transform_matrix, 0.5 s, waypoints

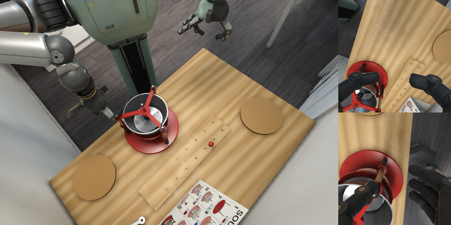R 399 -190 214, 0 0 -100, -88 -48 0, 46, tips 0 -35 146, 23 29 147, 0 29 147, -23 29 147. L 344 260 353, 0 0 -100, 71 70 0, 40, tips 0 29 129, 23 -102 129, 0 -28 130, -23 -102 129. Base. Camera 806 -39 873, -42 10 -90, 37 93 -7
right matrix: 0.482 -0.876 -0.003 0.399 -0.876 -0.482 0.004 -0.190 -0.005 0.001 -1.000 0.214; gripper: 0.046; thumb: 0.000 -0.035 0.146; index: 0.023 0.029 0.147; middle: 0.000 0.029 0.147; ring: -0.023 0.029 0.147
left matrix: -0.703 0.712 0.001 0.344 0.712 0.703 -0.001 0.260 -0.001 0.000 -1.000 0.353; gripper: 0.040; thumb: 0.000 0.029 0.129; index: 0.023 -0.102 0.129; middle: 0.000 -0.028 0.130; ring: -0.023 -0.102 0.129
base: 0.000 0.000 0.000

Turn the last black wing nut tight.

right matrix: 0.421 -0.907 -0.001 0.377 -0.907 -0.421 0.002 -0.161 -0.002 0.000 -1.000 0.214; gripper: 0.040; thumb: 0.000 -0.029 0.145
left matrix: -0.703 0.712 0.001 0.343 0.712 0.703 -0.001 0.259 -0.002 0.000 -1.000 0.354; thumb: 0.000 0.029 0.128; index: 0.023 -0.102 0.130; middle: 0.000 -0.029 0.131; ring: -0.023 -0.103 0.130
